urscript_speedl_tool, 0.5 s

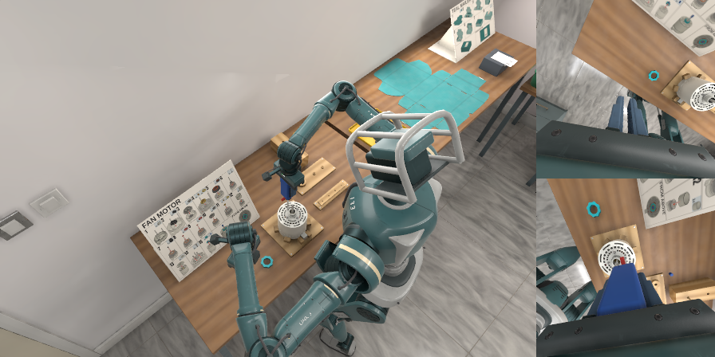R 29 1097 726, -1 100 0, -64 -1 77, 42. L -109 1068 429, 0 100 0, 47 0 88, 9. Base. Camera 2147, -3 82 58, 100 4 0

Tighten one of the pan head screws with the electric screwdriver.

speedl(in_tool([0.000, 0.000, 0.003, 0.00, 0.00, 0.00]), a=5) # right
rq_move(181) # right
speedl(in_tool([0.000, 0.000, 0.000, 0.00, 0.00, 0.00]), a=5) # left
rq_move(233) # left
set_base([0.000, 0.000, 0.000])
